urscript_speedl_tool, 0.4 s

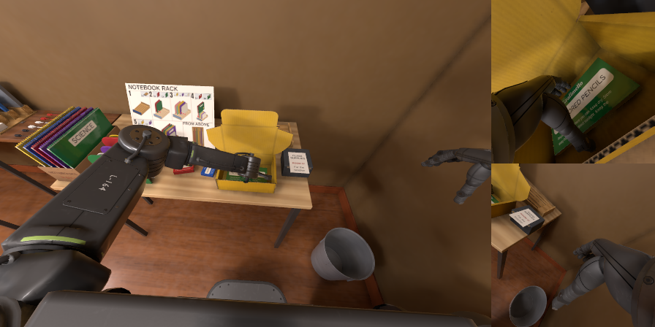R 450 311 213, 0 100 0, 5 0 100, 81, tips 13 -10 103, 18 89 104, 3 90 105, -11 90 102, -24 88 86. L 2 587 432, -17 98 2, -10 0 -100, 81, tips 13 17 99, 18 -96 100, 3 -97 101, -11 -97 98, -23 -91 83. Base. Head 3 50. Camera 607, 0 76 64, 100 0 0

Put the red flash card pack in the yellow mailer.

speedl(in_tool([0.000, 0.000, 0.000, 0.00, 0.00, 0.00]), a=5) # right
rq_move(0) # right
set_thumb([0.000, 0.000, 0.000]) # right
set_index([0.000, 0.000, 0.000]) # right
set_middle([0.000, 0.000, 0.000]) # right
set_ring([0.000, 0.000, 0.000]) # right
set_little([0.000, 0.000, 0.000]) # right
speedl(in_tool([-0.045, 0.013, -0.148, 0.00, 0.01, -0.01]), a=5) # left
rq_move(0) # left
set_thumb([0.000, 0.000, 0.000]) # left
set_index([0.000, 0.000, 0.000]) # left
set_middle([0.000, 0.000, 0.000]) # left
set_ring([0.000, 0.000, 0.000]) # left
set_little([0.000, 0.000, 0.000]) # left
set_base([0.000, 0.000, 0.000])
set_head([0.00, 0.00])
